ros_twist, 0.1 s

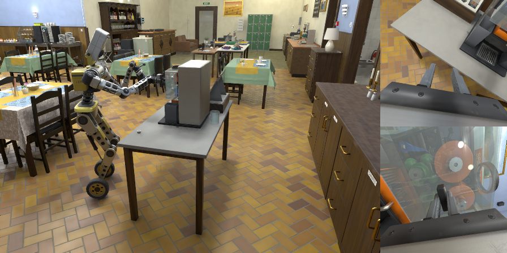R 699 -39 342, 92 -39 0, 0 0 100, 16. L 482 289 286, 64 0 -77, -1 -100 0, 39. Base. Camera 601 -2385 856, 11 92 -38, 99 -12 0

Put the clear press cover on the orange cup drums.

right_twist: {linear: {x: 0.006, y: -0.001, z: 0.000}, angular: {x: 0.00, y: 0.00, z: 0.00}}
right_gripper: {position: 0.000}
left_twist: {linear: {x: 0.000, y: 0.000, z: 0.000}, angular: {x: 0.00, y: 0.00, z: 0.00}}
left_gripper: {position: 0.039}
cmd_vel: {linear: {x: 0.000, y: 0.000}, angular: {z: 0.00}}
